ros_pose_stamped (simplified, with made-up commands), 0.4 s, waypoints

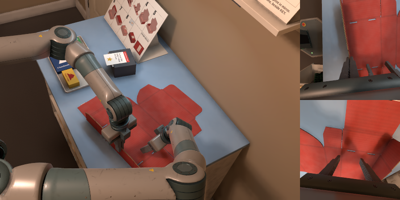R 619 -223 793, -1 42 -91, -100 -2 0, 80. L 496 -166 823, 1 0 -100, 100 1 1, 3. Base. Camera 106 -643 1900, 47 42 -78, 74 -67 8
right_pose: {position: {x: 0.6195, y: -0.2229, z: 0.7928}, orientation: {x: -0.699, y: 0.682, z: 0.153, w: 0.152}}
right_gripper: {position: 0.0797}
left_pose: {position: {x: 0.4963, y: -0.1659, z: 0.8233}, orientation: {x: 0.702, y: 0.712, z: 0.003, w: 0.005}}
left_gripper: {position: 0.0026}
base: {forward: 0.0000, left: 0.0000, turn_left: 0.000}

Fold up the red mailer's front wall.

right_pose: {position: {x: 0.6122, y: -0.2278, z: 0.7732}, orientation: {x: -0.682, y: 0.699, z: 0.150, w: 0.156}}
left_pose: {position: {x: 0.4907, y: -0.1641, z: 0.8251}, orientation: {x: 0.721, y: 0.693, z: 0.009, w: 0.013}}
left_gripper: {position: 0.0166}
